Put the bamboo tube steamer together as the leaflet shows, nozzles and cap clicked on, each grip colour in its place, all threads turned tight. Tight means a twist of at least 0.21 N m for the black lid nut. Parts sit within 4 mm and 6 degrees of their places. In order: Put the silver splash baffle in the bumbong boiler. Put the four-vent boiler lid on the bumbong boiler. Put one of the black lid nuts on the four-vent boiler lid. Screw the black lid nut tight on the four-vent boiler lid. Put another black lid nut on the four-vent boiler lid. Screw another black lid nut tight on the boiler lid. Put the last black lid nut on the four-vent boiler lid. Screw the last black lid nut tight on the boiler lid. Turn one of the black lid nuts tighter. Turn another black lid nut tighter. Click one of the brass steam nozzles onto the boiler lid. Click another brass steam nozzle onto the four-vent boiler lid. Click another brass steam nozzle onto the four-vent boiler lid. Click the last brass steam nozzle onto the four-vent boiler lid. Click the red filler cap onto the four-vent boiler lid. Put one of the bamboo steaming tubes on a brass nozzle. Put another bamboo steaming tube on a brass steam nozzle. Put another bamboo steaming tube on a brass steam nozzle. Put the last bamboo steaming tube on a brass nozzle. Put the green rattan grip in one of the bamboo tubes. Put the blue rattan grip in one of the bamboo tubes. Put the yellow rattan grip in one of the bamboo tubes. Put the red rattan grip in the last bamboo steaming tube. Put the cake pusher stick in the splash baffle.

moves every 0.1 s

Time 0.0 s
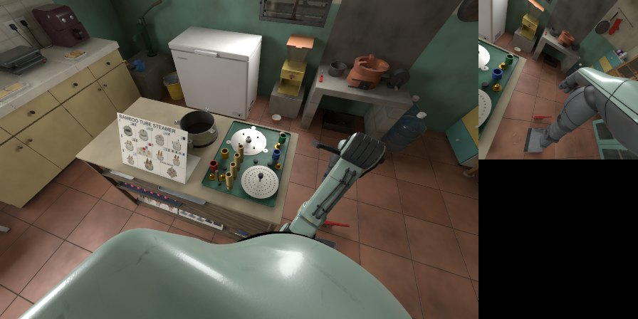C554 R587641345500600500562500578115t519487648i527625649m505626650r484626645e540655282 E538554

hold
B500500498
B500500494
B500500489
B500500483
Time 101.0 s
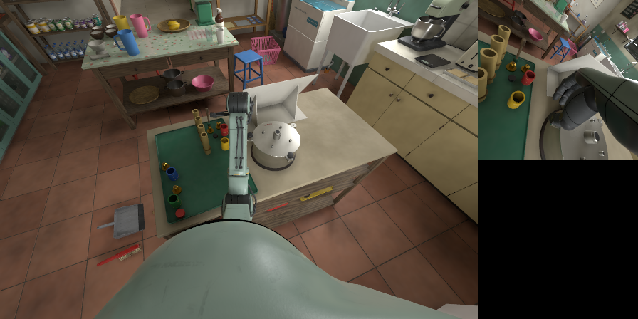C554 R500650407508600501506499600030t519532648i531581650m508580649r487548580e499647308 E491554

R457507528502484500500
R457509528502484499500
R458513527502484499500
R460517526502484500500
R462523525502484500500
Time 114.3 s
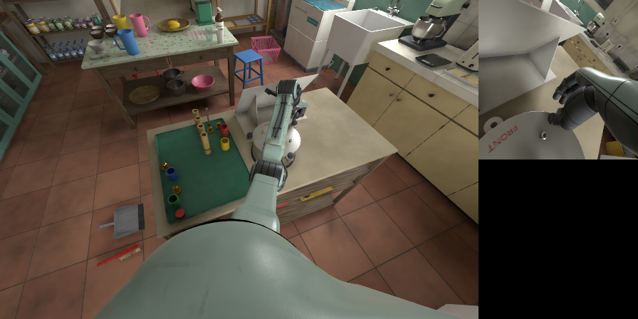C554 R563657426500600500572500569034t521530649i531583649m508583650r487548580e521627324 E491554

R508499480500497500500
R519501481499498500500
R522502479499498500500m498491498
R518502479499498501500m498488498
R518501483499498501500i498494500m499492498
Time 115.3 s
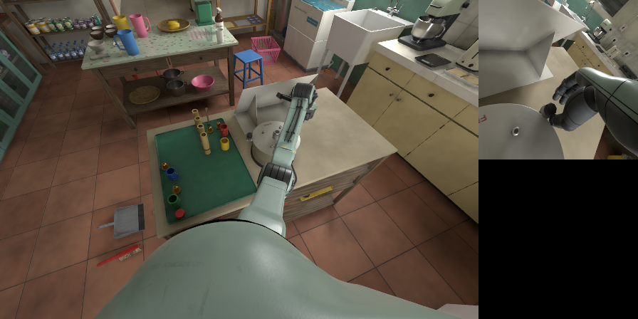C554 R573657425499600499564501577036t514527649i530581650m508582649r487548580e527626323 E491554

R472498518501497499500i500501500
R473500503501497500500t508508499
R478501485500497500500
R495501478500497500500t500501500
R511499481t499499500
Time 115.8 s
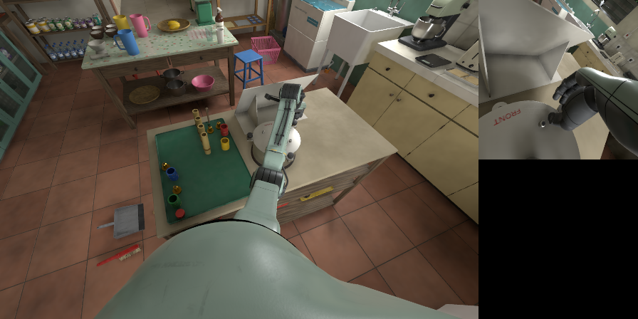C554 R562657424501600500559499581034t521531648i530582650m508585650r487548580e523631321 E491554

R521501483500498501500
R525502482499498500500t499499500
R522501482499498501500m499488498
R521501485499498500500m500492498
R519502503499497500500i498490499m500499500
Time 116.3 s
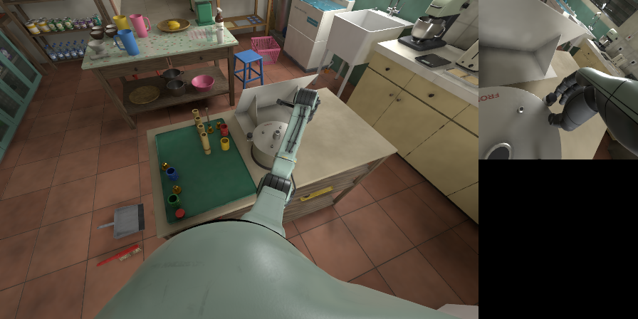C554 R573657417500600501555499584035t519529648i531587650m508580649r487548580e528633316 E491554

R514501522499497500500i499493499m500502501
R498500526500497500500i500499500m500503501
R481500520500497500500
R473499515501498500500
R470498513501497500500t506503500i500501500
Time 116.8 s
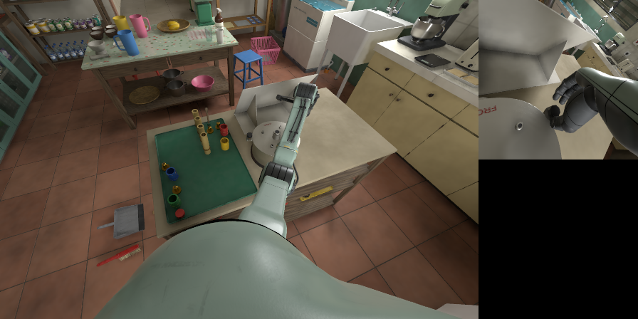C554 R570657427499600500550501587040t513523649i530582650m508583650r487548580e528626323 E491554

R473500498501497499500t508508500
R480502481500497500500t503504500
R498501478500497500500t500501500
R514498484500497500500
R524500487
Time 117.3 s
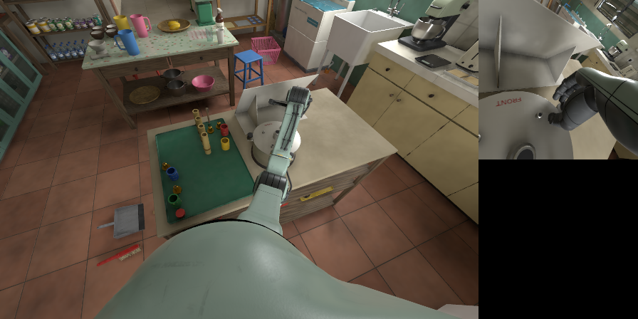C554 R564657422500600501544499590037t520530649i530582650m510589652r487548580e526633318 E491554

R527501486499499501500m498492498
R525501485499498501500m499489497
R524501488499497500500m500491497
R519501505499497500500i498490498m500499499
R511500523500498500500i499492499m500502501
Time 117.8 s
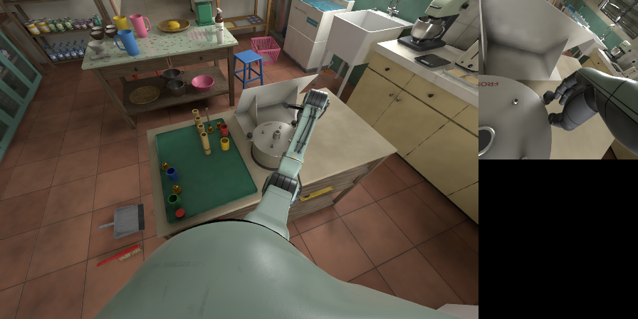C554 R576657419500600500539500592032t520530648i531583650m508580648r487548580e533630318 E491554

R494500525500498500500i500498500
R477500517500497499500i500501500
R470499512501497499500
R469499511501497500500
R481500509t507508500
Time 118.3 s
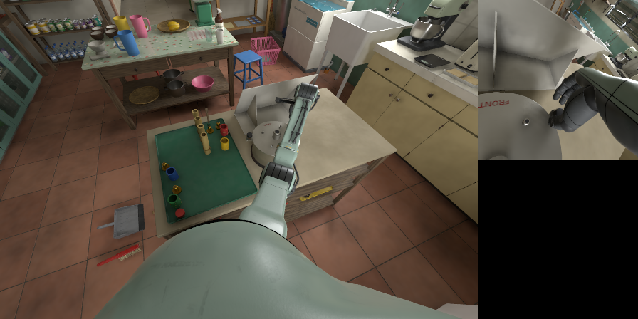C554 R566657429500600500534500594036t518527649i530582649m508582650r487548580e529626323 E491554

Rt503503500
Rt500501500
Rt499499500
hold
R500500500
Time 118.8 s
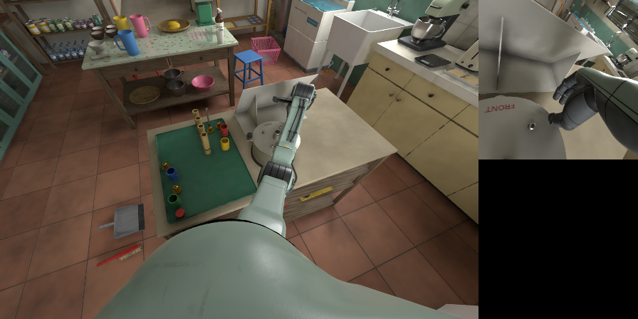C554 R564657429500600500534500594034t520530649i530582649m508582650r487548580e528626323 E491554

hold
R500500500
hold
hold
R492500486500499500500
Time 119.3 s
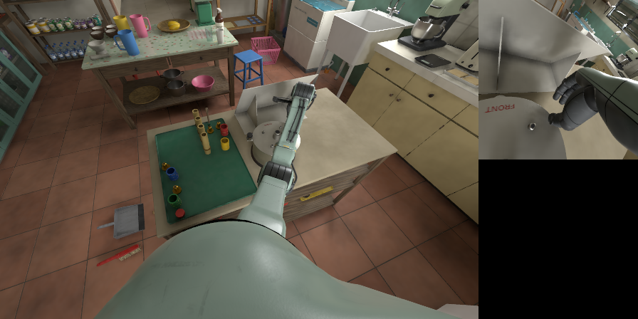C554 R565657429500600500534500594034t520530649i530582649m508582650r487548580e528626323 E491554

R489500473500497500500
R500500477500497500500
R515500487500497501500
R524501491499497500500
R529502490499498500500m498493498
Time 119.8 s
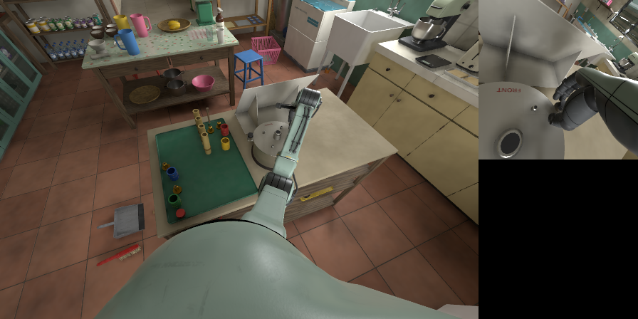C554 R567657420501600501528499596038t520530649i530582649m510591652r487548580e530632316 E491554

R527502489499498501500m498489498
R524501493499498500500m499491498
R518501509499498500500i498489499m500498500
R507500525500497500500i499491499m501502500
R490499524500497500500i500498500
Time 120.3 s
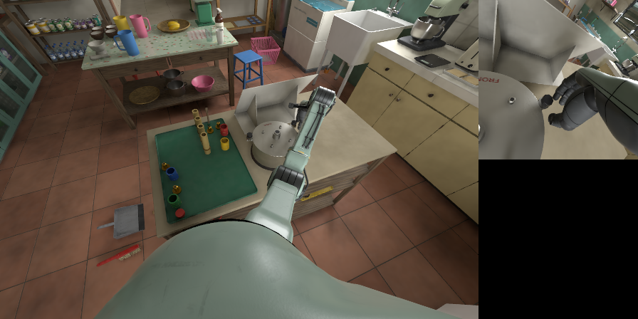C554 R576657424500600500523500597032t519529649i530581650m508581650r487548580e536625320 E491554

R475500514500497500500i500501500
R469499507501497499500
R467499503501497500500t506504500i500502500
R474500491501497500500t507508499
R488502476500498500500
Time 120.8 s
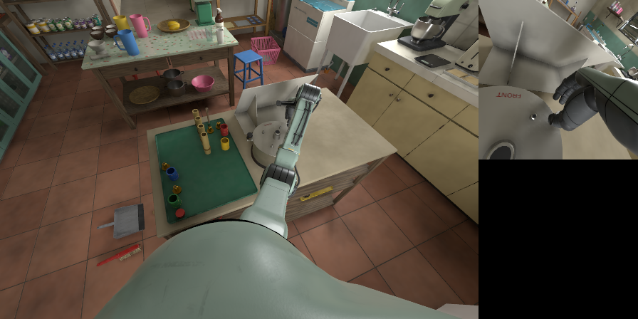C554 R563657425500600500517500598034t520529649i530583650m509582650r487548580e530628320 E491554

R505500478500498500500t500501500
R519499488500497500500t499499500
R526500495499497501500
R530501495499498500500
R529501494499498500500m497490498
